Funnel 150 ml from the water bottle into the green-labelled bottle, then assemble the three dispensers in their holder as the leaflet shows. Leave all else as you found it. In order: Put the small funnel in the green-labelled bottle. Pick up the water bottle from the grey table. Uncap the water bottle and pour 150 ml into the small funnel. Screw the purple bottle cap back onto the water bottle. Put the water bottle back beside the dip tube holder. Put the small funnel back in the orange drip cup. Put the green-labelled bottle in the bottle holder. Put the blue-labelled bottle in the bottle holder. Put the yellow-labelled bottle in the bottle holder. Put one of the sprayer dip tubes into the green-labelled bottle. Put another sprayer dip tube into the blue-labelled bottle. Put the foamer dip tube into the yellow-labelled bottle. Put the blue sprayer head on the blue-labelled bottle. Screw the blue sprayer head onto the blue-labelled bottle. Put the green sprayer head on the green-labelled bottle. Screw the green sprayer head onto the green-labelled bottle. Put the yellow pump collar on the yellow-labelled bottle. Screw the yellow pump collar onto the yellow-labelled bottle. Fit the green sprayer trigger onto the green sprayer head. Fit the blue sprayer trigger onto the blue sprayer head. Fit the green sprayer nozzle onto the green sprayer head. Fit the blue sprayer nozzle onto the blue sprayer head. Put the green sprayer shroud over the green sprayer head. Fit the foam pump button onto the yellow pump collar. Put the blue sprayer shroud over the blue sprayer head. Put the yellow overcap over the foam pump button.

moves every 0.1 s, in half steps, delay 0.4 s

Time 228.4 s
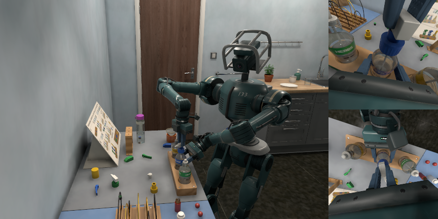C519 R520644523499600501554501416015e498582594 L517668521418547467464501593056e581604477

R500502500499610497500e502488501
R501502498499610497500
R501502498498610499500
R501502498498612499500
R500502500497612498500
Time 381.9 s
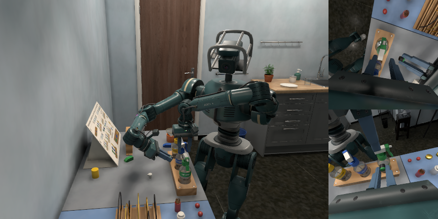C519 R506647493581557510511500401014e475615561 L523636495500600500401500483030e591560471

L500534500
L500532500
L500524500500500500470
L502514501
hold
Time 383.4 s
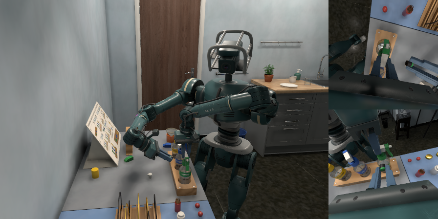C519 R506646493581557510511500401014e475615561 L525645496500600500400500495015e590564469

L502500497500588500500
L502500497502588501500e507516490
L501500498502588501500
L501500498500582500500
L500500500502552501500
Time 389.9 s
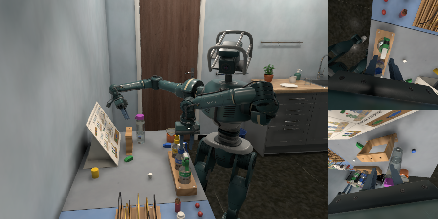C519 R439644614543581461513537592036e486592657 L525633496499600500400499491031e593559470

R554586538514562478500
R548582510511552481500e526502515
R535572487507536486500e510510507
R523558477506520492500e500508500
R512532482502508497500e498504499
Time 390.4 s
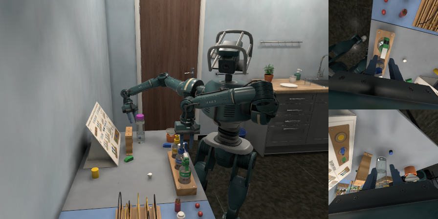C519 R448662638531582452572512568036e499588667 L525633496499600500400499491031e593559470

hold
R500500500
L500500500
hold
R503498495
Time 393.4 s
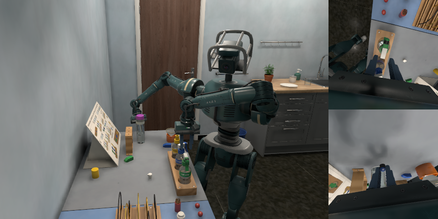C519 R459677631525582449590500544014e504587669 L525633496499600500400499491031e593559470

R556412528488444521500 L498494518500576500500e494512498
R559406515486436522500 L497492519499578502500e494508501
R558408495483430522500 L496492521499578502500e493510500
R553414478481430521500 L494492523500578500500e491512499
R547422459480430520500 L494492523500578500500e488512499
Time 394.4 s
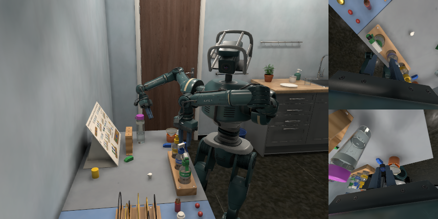C519 R478647631539582459531531590014e524579675 L523631503499600500435500576035e590563470

R519468410471432512500e428530481 L494494523500578500500e487510506
R518474408467434509500e418530472 L494492520498578499500e487508506
R514478406466436508500e410526462 L495490518499578502500e487506506
R513486405465436506500 L497494519500576500500e487510506
R510490401463436505500 L497494519500576500500e487510506
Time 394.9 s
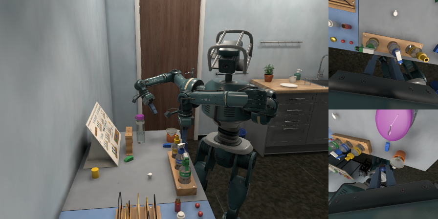C519 R485634611550580469468551580014e516584674 L522629508499600500501500600035e587567470

R508494402463436505500 L496492521499578502500
R506498401462438503500 L497492519499578502500
R504502400458440501500 L497494519500578500500
R504508400457440500500 L498496518500578500500
R504514400457440500500 L498496518500578500500e488506507
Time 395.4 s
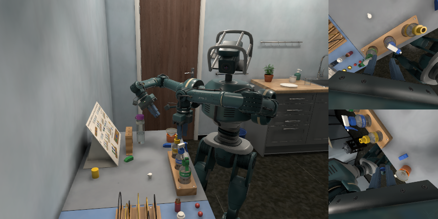C519 R489629586561576479429565527014e492591663 L521627514499600500566500575035e584569471

R504518400456440497500 L498498518500578500500e486504510
R503520401455442496500 L498500518499576502500
R502526403454444493500 L498510513499576502500
R504532404452444492500 L499516509500578500500
R507538406452444492500e486532387 L500524507500578500500
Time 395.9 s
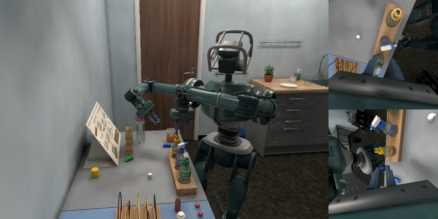C519 R490630559570571489432561460014e470595637 L520625519500600501599500512035e580573473

R513542412451446491500e495532391 L499532504500576500500
R525546426450448488500e504536407 L502542501500560500500
R538546443451452487500e510540427 L502546501500542500500
R552530469462464489500e509530458 L500530500499522502500
R558514493476476493500 L500512500
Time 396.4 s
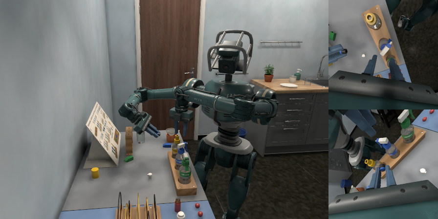C519 R491637533577564501471536411014e461602607 L520628522500600501583500444035e578577474

R538504504
R513500502497498498500 L502500501
hold
R497500501500500500500
R499500502 L500500500500500500494
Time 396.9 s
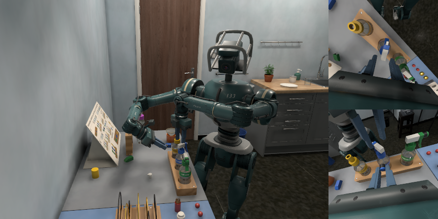C519 R502646521581557509510501401014e463610590 L520637522500600500559500420035e577583473

L499502497
L499508494
L499522494
L499534497
L500534500
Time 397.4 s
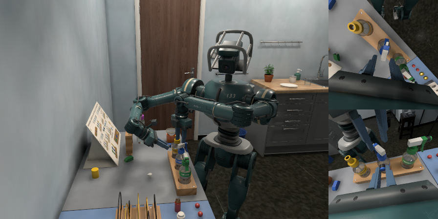C519 R504646521582557509511500401014e463610591 L520637522500600500560500420034e577583473

L500526500500502500470
L502514501
L502504501500500500500
L500500500
L500500500500494500500
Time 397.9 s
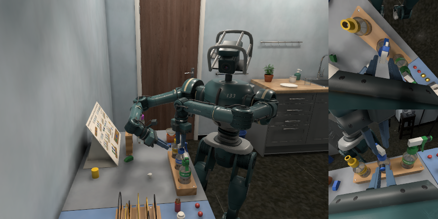C519 R504646521582557509511500401014e463610591 L520642521500600500560500420029e577586472

L501500498500464500500e503488499
L501500498500430500500
L501500498501414498500
L503500499501412498500
L504500498500412500500e504490498
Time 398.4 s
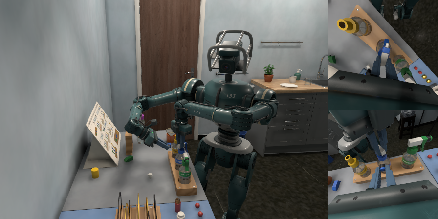C519 R504646521582557509511500401014e463610591 L520644521500600500561500420015e577587472

L506500499500412500500
L504500501501412498500
L503500502501412498500e503490499
L503500502501412498500
L503500502500412500500
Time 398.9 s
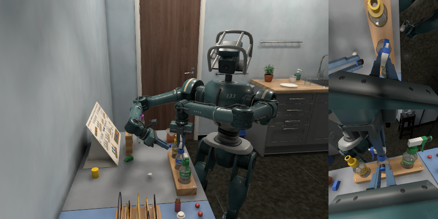C519 R504646521582557509511500401014e463610591 L521644521500600500598500481015e578585472

L502500504500412500500e502488501
L501500503502410501500
L501500503502410501500
L501500503502412501500e501488503
L499500504502412501500
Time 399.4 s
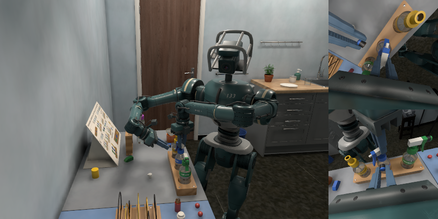C519 R504646521582557509511500401014e463610591 L522644521500600500581500559015e578582472

L499500504500418500500
L499500502500448500500
L498500499502480501500
L498500499
hold
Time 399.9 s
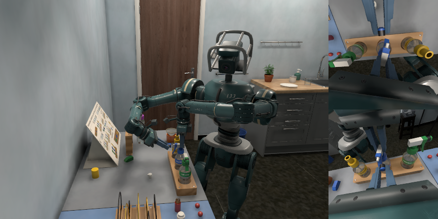C519 R504646521582557509511500401014e463610591 L522644522500600500512500599015e578579473

hold
hold
R503500499
R508502498501498498500
R510502499
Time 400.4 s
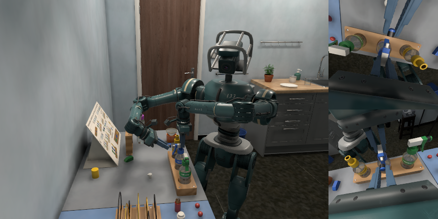C519 R504646521582557509511500401014e463610591 L522644522501600500489500599014e578579473

R512500501
R511500502
R511500502
R509500501
R510500499
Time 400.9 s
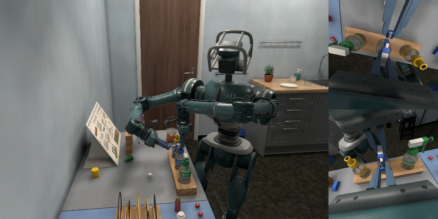C519 R505646521582556510512500401014e463611590 L522644522501600500489500599014e578579473

R512500501 L497500501
R513500502 L496500499
R513500502 L493500500
R516500501 L491500499
R518500502 L488500499
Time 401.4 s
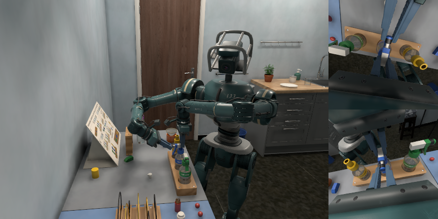C519 R508646521582557510512500401014e463611590 L522644522501600500489500599014e578579473

R521500502 L487502498
R516500501499500497500 L488502499499500504500
hold
R510500499 L494502498
R506500499 L498500499
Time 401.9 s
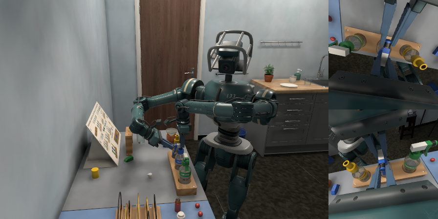C519 R510646522581557510512500401014e463611591 L522644522502600500489500599014e577579473

hold
R503500499
hold
hold
R503500499500500500516
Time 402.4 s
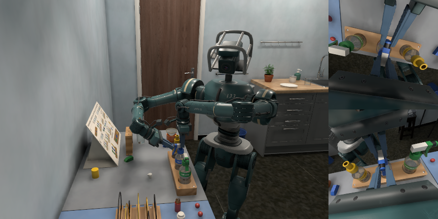C519 R510646522582557510512500401014e463611591 L522644522501600500489500599014e578579473

hold
hold
hold
R488492499
R466478497
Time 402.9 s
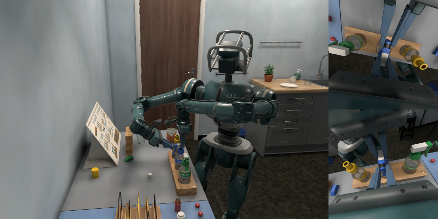C519 R510646522582556510512500401020e463611591 L522644522501600500489500599014e578579473

R442474500497496505500
R424486510492490512500
R407506525487484520513
R394524537485478526500e494476516
R389536548486474529500 L497500501501482503500
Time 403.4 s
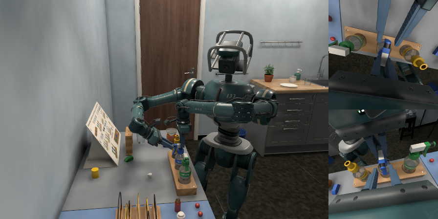C519 R507644521582556510512500401030e463611591 L522644522501600500489500599014e578579473

R390542557485470531500 L499500502501448503500e501488503
R394550562486468532500 L499500502499424502500
R396554563486468532500 L498500503499416502500
R399558562488466533500 L496500502499414502500e498484506
R401564562489466531500 L496500502499414502500
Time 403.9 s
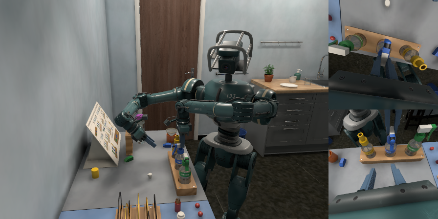C519 R483646529568571515528493404043e462605594 L522644522501600500484500599014e578579473

R409568557493468529500 L496500502499416502500
R425570548495472526500 L496500499499416502500e500482507
R450568536497478519500 L496500499500416500500
R478566526498488511500 L496500499499416502500
R496550514 L497500501499434502500
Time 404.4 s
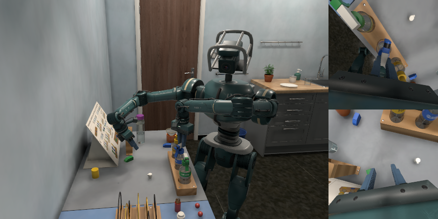C519 R455661546541589521557493418043e461605603 L522644523501600500421501562014e577575475

R501524506 L498500499499466502500
L499500497499490502517
hold
hold
L500500500498502499500
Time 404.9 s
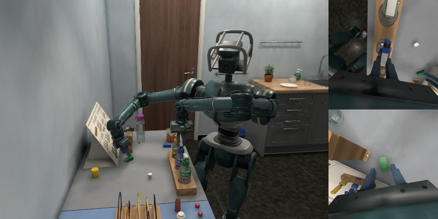C519 R444677555525594524570500429043e462608607 L521644524500600500400500493014e577572476

hold
hold
L500484500
L501454498e511474502
L518438483e532464488
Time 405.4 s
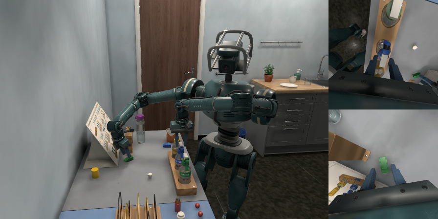C519 R444678555525594524570500429043e462608607 L521644523500600500401500489031e577572477

L548440460e562464464
L576456436e589474446
L592468419e609486438
L602480414e622496439
L607490415e631504448
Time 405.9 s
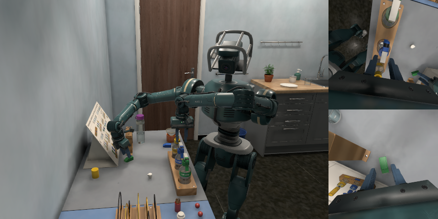C519 R444678555525594524570500428043e462608607 L522636522500600499401500490031e580567476

L610496417e636512458
L612496418e643518470
L608498420e641524483
L602498426e632530496
L588496436e614530506
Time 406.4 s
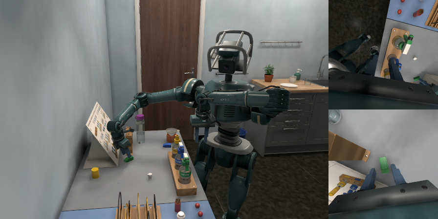C519 R444678555525594524570500428043e462608607 L546628502499600500401499490031e609564461

L574496446e595526513
L550498464
L523500484
hold
hold
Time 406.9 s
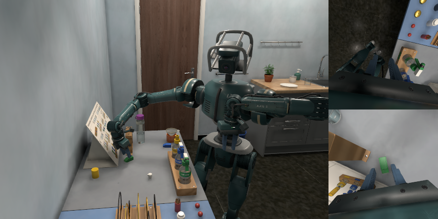C519 R444678555525594524570500428043e462608607 L573627482499600500401499490031e645570458

hold
R506502502
R509506504500502500492
R510518507
R509530508
